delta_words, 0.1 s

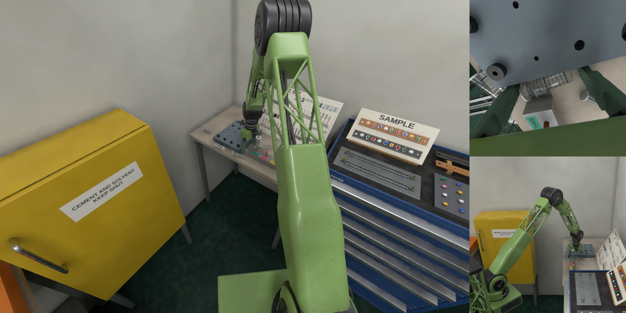R 82 726 830, -2 100 -3, 64 4 77, 97. Base. Head -5 44. Camera 741, 0 69 72, 100 0 0

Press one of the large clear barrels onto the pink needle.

R right 0 tipaway 0 B500500500
